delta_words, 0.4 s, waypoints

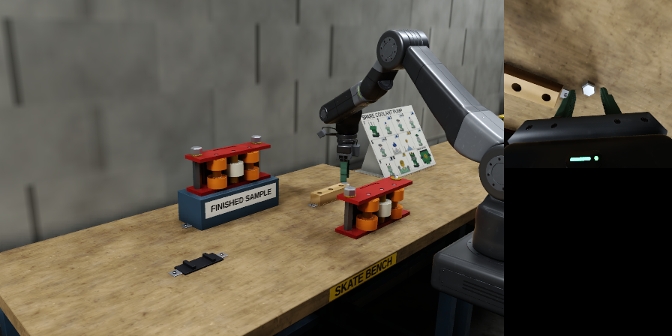R 317 459 1555, 0 100 0, 33 0 94, 47. Base. Camera 504, 0 26 96, 100 1 0

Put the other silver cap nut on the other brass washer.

R right 3 down 28 away 2 tipaway 0 B500500500
